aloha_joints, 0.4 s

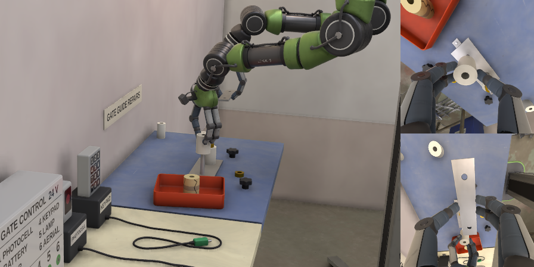R joints -14 -13 105 -11 -55 -163, 435 -150 197, -3 0 -100, -100 0 3, 25, tips 0 -21 145, 12 21 146, -12 21 145. L joints -19 -1 80 22 -46 142, 465 58 116, -3 3 -100, 69 -72 -4, 30, tips 0 22 144, 12 -25 146, -12 -24 146. Torso joints 839. Base. Camera 161 1812 633, 17 -95 -27, -98 -19 4
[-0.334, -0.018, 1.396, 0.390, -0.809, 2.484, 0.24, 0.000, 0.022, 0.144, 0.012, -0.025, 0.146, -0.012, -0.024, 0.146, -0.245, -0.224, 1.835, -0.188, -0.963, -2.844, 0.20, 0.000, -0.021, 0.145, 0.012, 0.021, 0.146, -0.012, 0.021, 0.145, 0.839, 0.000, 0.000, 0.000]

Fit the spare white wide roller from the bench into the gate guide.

[-0.334, -0.012, 1.369, 0.398, -0.788, 2.472, 0.12, 0.000, -0.008, 0.130, 0.012, 0.002, 0.136, -0.012, 0.003, 0.136, -0.245, -0.224, 1.837, -0.187, -0.964, -2.844, 0.08, 0.000, 0.011, 0.129, 0.012, -0.004, 0.135, -0.012, -0.005, 0.134, 0.839, 0.000, 0.000, 0.000]
